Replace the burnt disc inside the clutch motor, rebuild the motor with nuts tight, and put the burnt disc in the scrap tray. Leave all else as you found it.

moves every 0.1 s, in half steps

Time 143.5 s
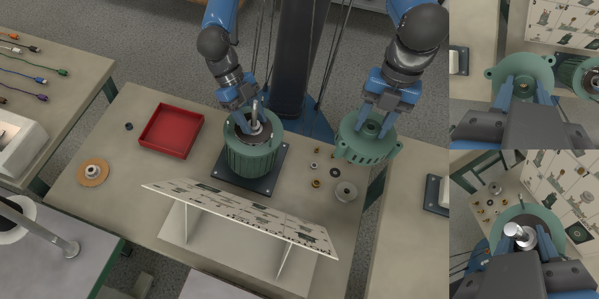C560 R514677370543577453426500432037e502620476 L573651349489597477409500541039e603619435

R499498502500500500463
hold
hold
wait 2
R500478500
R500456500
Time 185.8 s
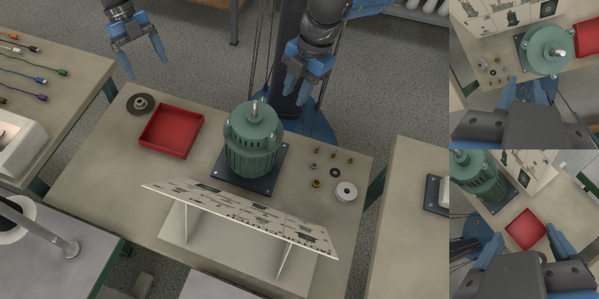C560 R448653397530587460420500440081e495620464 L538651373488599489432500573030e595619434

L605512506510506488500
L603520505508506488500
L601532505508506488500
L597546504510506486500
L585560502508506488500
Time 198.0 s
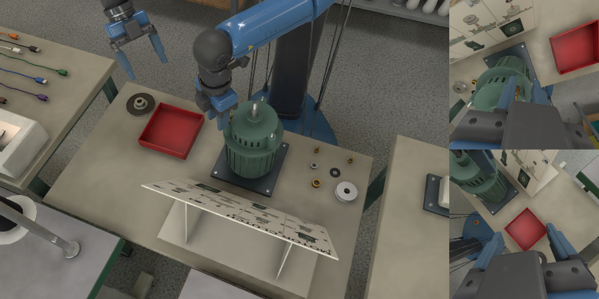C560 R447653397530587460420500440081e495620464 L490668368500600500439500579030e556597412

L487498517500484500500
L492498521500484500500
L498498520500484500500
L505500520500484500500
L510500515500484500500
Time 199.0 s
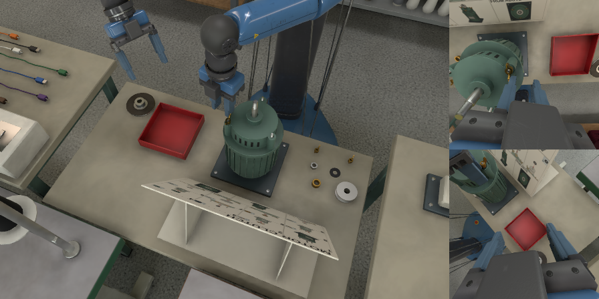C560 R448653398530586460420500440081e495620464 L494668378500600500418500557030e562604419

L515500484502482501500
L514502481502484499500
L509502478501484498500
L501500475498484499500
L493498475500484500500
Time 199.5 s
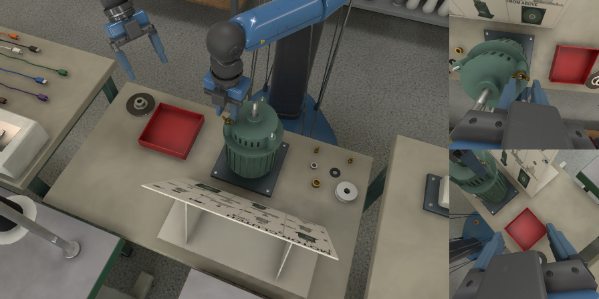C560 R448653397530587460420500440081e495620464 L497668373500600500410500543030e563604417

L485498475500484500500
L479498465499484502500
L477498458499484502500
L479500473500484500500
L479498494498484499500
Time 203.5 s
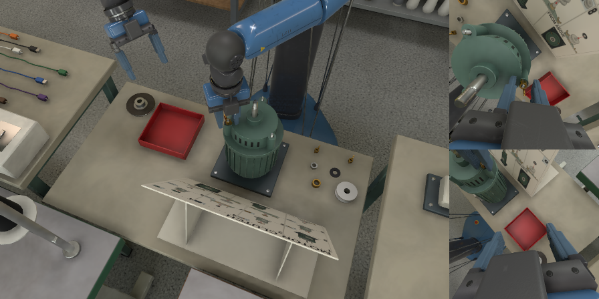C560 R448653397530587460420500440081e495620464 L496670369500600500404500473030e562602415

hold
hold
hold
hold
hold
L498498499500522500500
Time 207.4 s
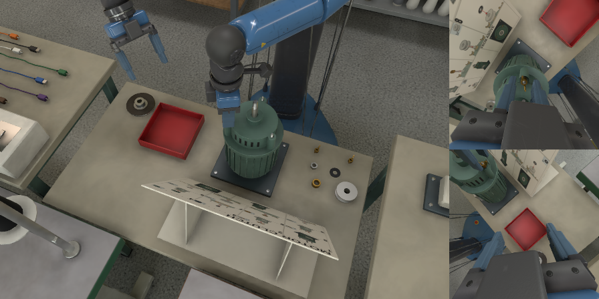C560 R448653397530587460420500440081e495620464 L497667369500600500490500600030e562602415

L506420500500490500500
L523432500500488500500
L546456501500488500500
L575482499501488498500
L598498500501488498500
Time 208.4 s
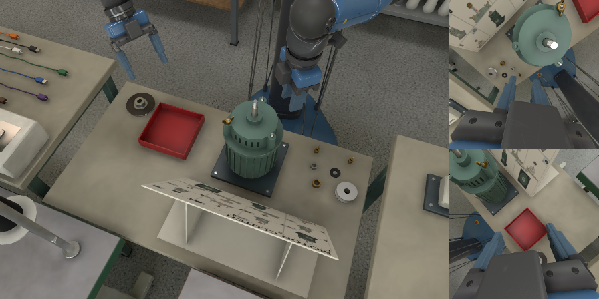C560 R448653397530586460420500440081e495620464 L533652370499600500468500595030e588616426

L606528500501486498500
L604536499501484498500
L600546500501484498500
L592558500500486500500
L584570500500486500500
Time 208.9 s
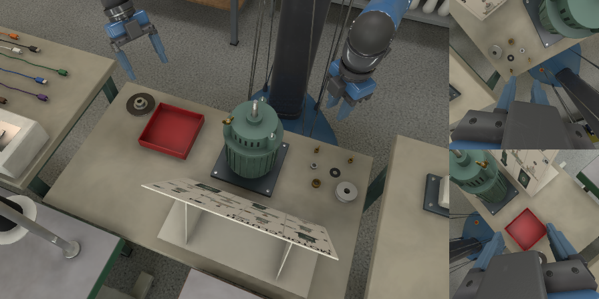C560 R448653397530586460420500440081e495620464 L562662370500600500455500589030e602620439

L573580499499486498500
L565588500499486498500
L556594500500486500500
L552596499500486500500
L544600498498486499500
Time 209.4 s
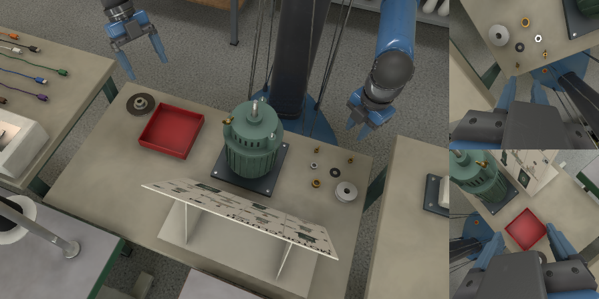C560 R448653397530586460420500440081e495620464 L582688370499600501442499582030e606620446

L537602501498488499500
L527602500
L519598499498498499500
L511578499
L504554501
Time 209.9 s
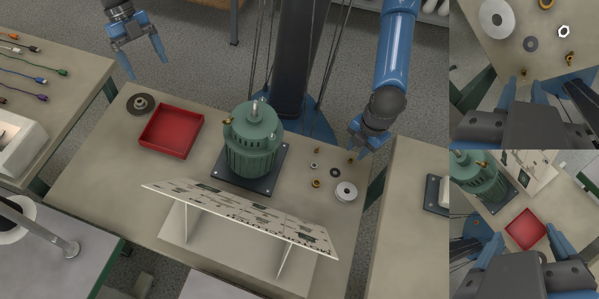C560 R448653397530587460420500440081e495620464 L589714371500600500437499578030e605620440

L500528500
hold
hold
hold
L498520499
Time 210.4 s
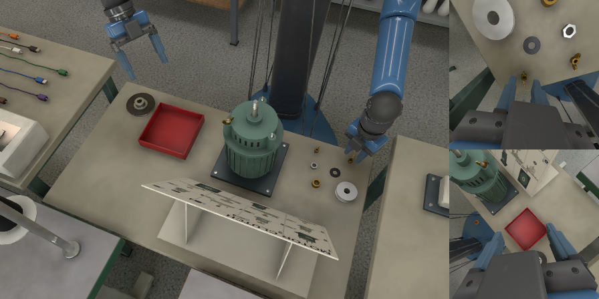C560 R448653397530587460420500440081e495620464 L589718371500600500438500578030e605620439

L497540497500502500500
L499536498
L500524500
L500512500
hold
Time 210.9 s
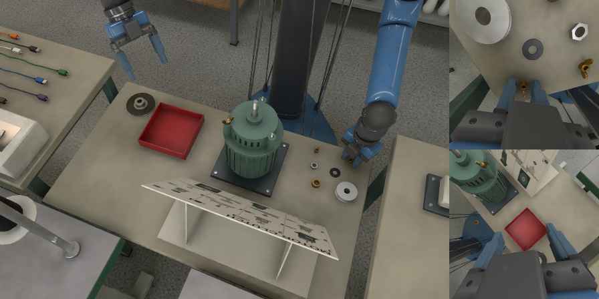C560 R448653397530587460420500440081e495620464 L589726370500600500438500579030e603619433

hold
L499498502500500500470
hold
L500500500
hold
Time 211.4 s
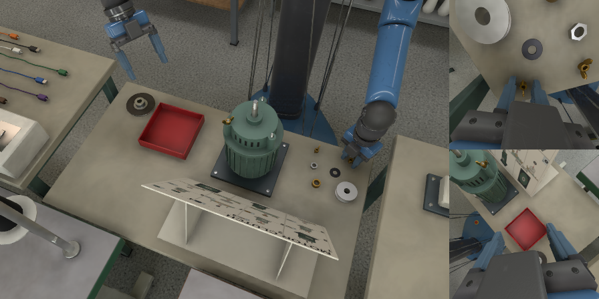C560 R448653397530587460420500440081e495620464 L589726370500600500438500579030e603619433

hold
hold
hold
hold
hold
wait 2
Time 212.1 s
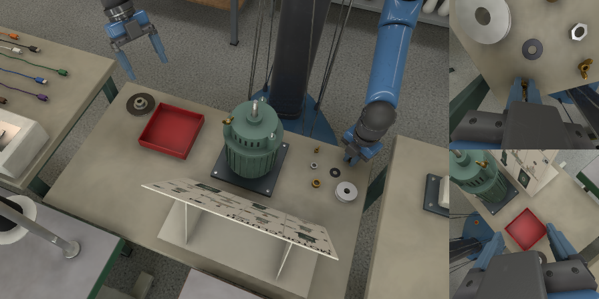C560 R448653397530587460420500440081e495620464 L589726370500600500438500579012e603619433

L500488500
L500474500
L502446501
L502418501
L499402502
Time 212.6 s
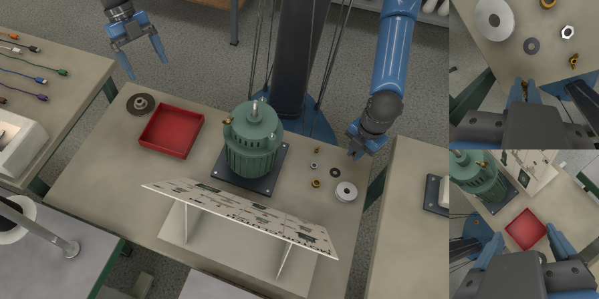C560 R448653397530587460420500440081e495620464 L589717370500600500438500579012e605620440

L499396502
L496394501
L488394499
L476396495
L462402493
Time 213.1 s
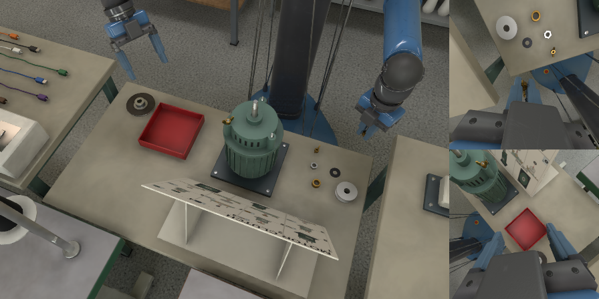C560 R448653397530587460420500440081e495620464 L586685370500600499438500579012e607620447

L443412489
L427424487
L412442487
L403458484
L397474482
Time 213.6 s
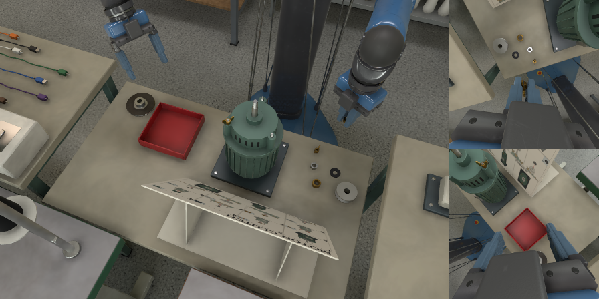C560 R448653397530587460420500440081e495620464 L565666366500600500438500579012e601620436

L392484483
L392490483
L392494483
L394496483
L401496483
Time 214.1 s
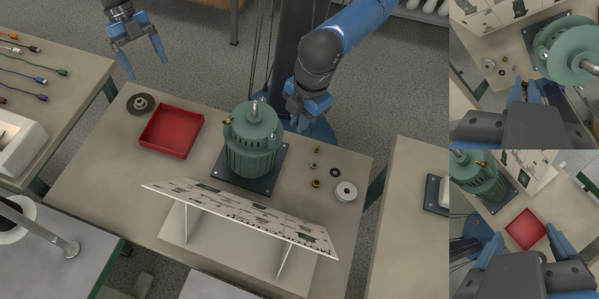C560 R448653397530587460420500440081e495620464 L536664361501600500438500579012e586615422

L423496486
L447496491
L472498496
hold
hold
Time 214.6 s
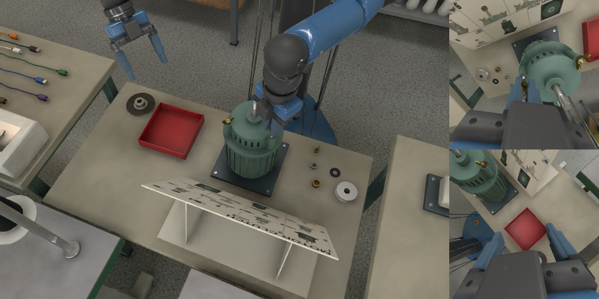C560 R448653397530587460420500440081e495620464 L523663358500600500438500579012e578611416

hold
hold
L500504500
L500508500
L502510501
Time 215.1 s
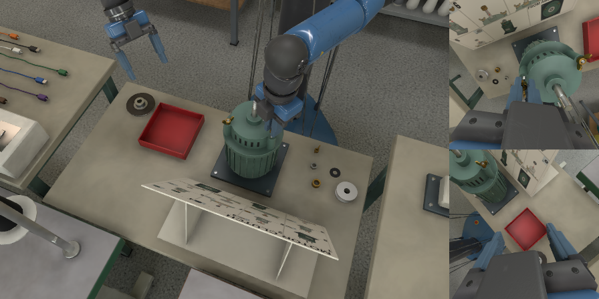C560 R448653397530587460420500440081e495620464 L523664358500600500438500579012e578611416

L502508501
L502508501
L499510502
L499510502
L500508500
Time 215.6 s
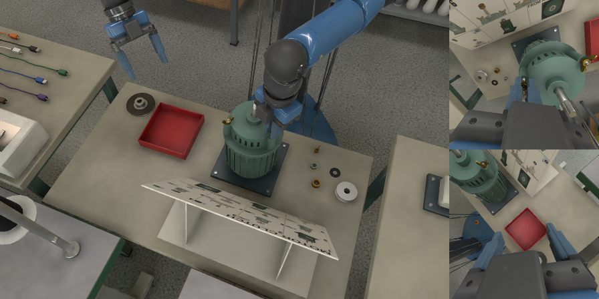C560 R448653397530587460420500440081e495620464 L523667359500600500438500579012e578611417

L500508500
L500510500
L500514500
L502512501
L502506501
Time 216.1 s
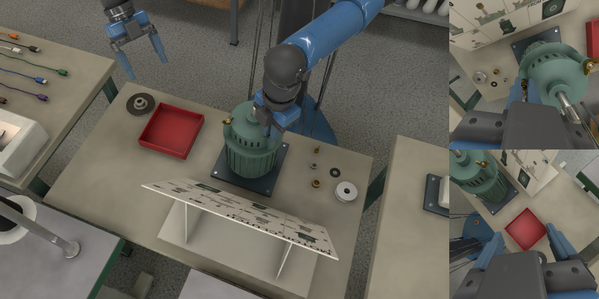C560 R448653397530587460420500440081e495620464 L523670358500600500438500579012e578611417

hold
hold
L502500501500546500500
L502500501501592498500
L504500501501608498500
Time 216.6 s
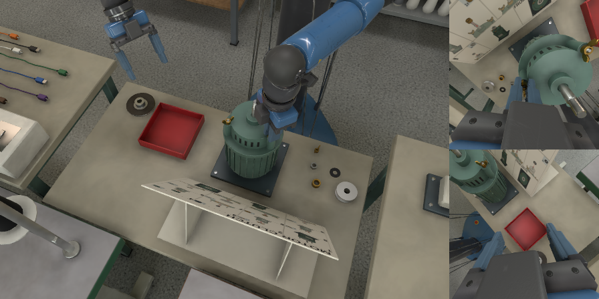C560 R448653397530587460420500440081e495620464 L523670358500600500468500595012e578611416

L504500501500610500500
L504500501500608500500
L502500499498600499518
L502500499498564499500
hold
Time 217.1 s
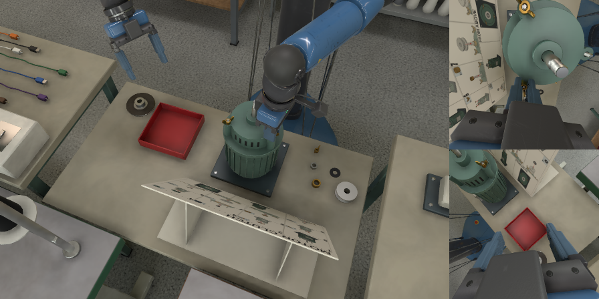C560 R447653397530586460420500440081e495620464 L523670359500600500552500585012e578611417

hold
hold
L500498500500500500500
L502496499500498500500
L514490481500492500500
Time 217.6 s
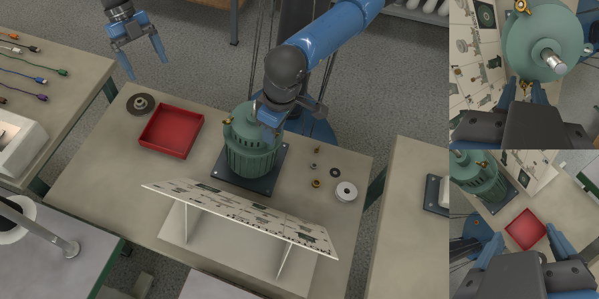C560 R448653397530587460420500440081e495620464 L524669358500600500555500583030e579611416

L521486463500486500500
L513490464500484500500
L501496475500484500500
L494498479500484500500
L487498481498484499500
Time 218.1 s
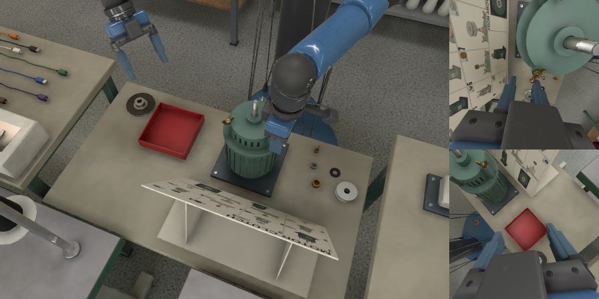C560 R448653397530587460420500440081e495620464 L526667351500600500543500590030e577608412

L484500491500482500500
L480500496500482500500
L480500505500484500500
L480500511499484502500
L469498514499484502500
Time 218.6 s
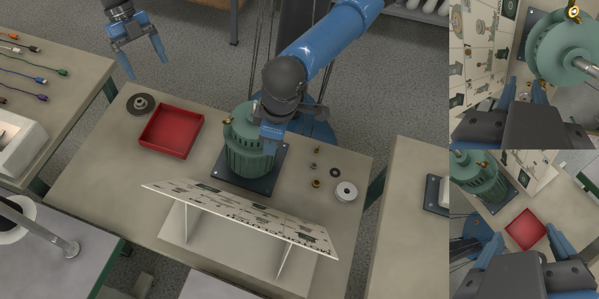C560 R448653397530587460420500440081e495620464 L522668350500600501529499596030e574606410

L462498516500484500500
L476500518500484500500
L498502520500482500500
L508500521500482500500
L513500520500484500500
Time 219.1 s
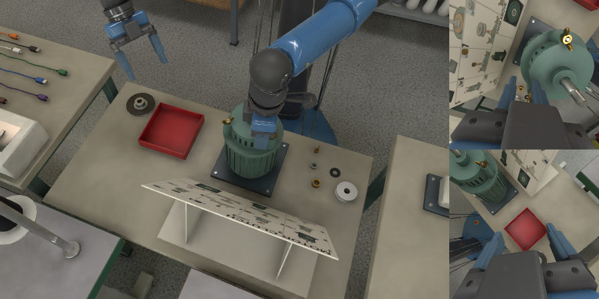C560 R447653397530587460420500440081e495620464 L517668355500600500512500599030e573607412

L518500516500484500500
L524500511500484500500
L526500504500484500500
L530502496501484498500
L541502495501484498500
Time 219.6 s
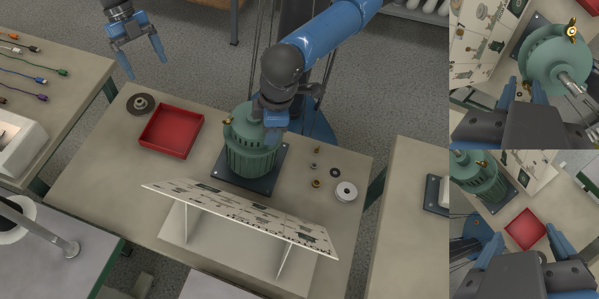C560 R447653398530586460420500440081e495620464 L522668357500600500497500600030e577610415

L547500497500484500500
L536500490500484500500
L518500482500484500500
L504498478500484500500
L498498479500482500500
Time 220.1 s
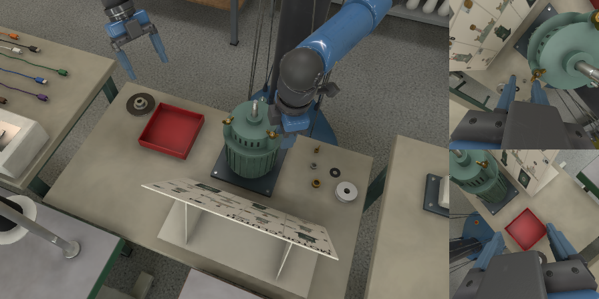C560 R448653398530586460420500440081e495620464 L530668354500600500481500598030e581611415

L491500481500482500500
L487500486500484500500
L484500491498484499500
L478500496498484499500
L465498492499484502500
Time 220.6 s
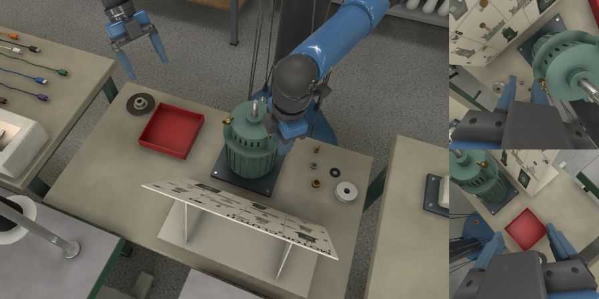C560 R448653397530587460420500440081e495620464 L528668351500600500467500594030e578609412

L459498490499484502500
L469500499500482500500
L485500514500482500500
L496498522500484500500
L499498525500484500500
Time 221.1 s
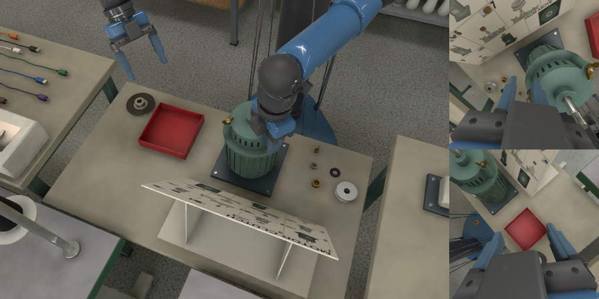C560 R447653397530587460420500440081e495620464 L520668351500600500451500587030e574607411

L505498524500484500500
L513500520500484500500
L518500516500484500500
L527502516502484501500
L535502523502484501500
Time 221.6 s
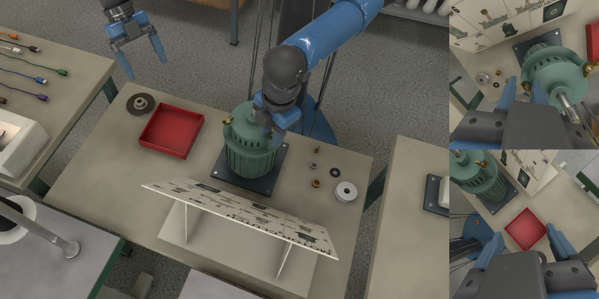C560 R447653397530586460420500440081e495620464 L523668356500600500438500578030e578610415

L542502527500484500500
L535500515500484500500
L522500496501484498500
L515500486501484498500
L512500481500484500500
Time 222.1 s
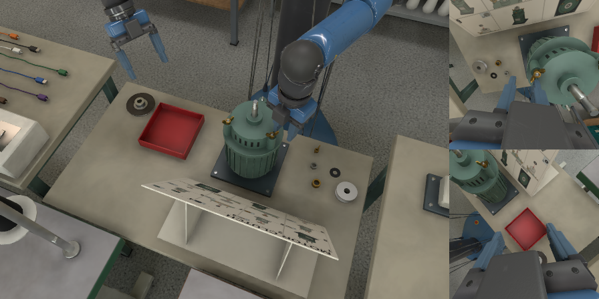C560 R448653398530586460420500440081e495620464 L531668359500600500426500568030e583613419

L504500480500482500500
L497500480500482500500
L491498483500484500500
L485498481498484499500
L477498472498484501500
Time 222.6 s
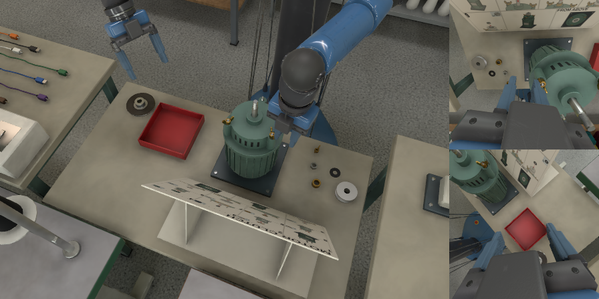C560 R448653397530587460420500440081e495620464 L531668355500600501417500556030e581611416

L472500469499484502500
L476500483500484500500
L480500503500484500500
L483498514500484500500
L484498518499482502500
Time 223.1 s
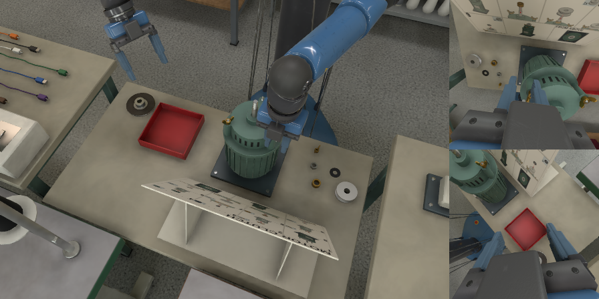C560 R448653397530587460420500440081e495620464 L525668351501600500409500541030e577608412

L491498522499482502500
L499500525500484500500
L505500524500484500500
L510500524500486500500
L509502517502492501500
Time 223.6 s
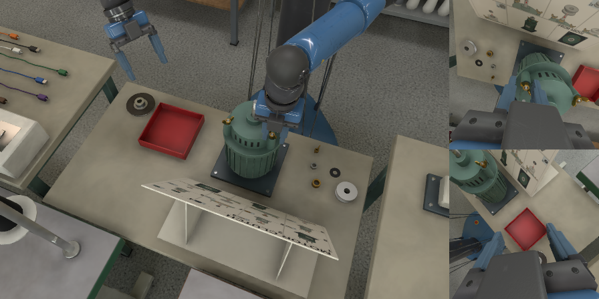C560 R447653397530587460420500440081e495620464 L524668357500600499403500526030e579611416

hold
hold
hold
L494502500
L487504502
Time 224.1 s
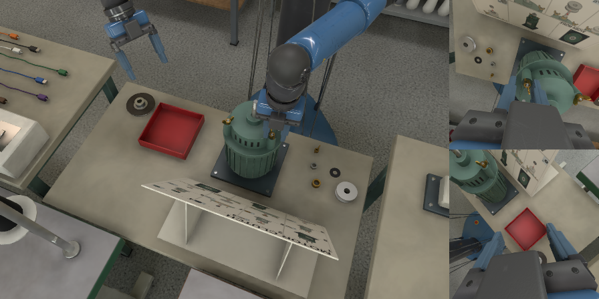C560 R448653397530587460420500440081e495620464 L525669358500600500403500525030e579611416

L489506503
L496508501
L500506500
hold
hold
L500500500500500500470
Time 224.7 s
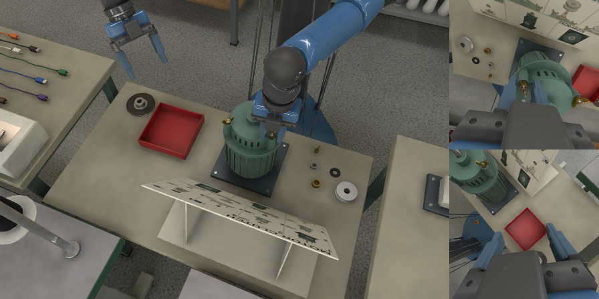C560 R448653397530587460420500440081e495620464 L523670358500600500403500525030e578610416

hold
hold
hold
hold
hold
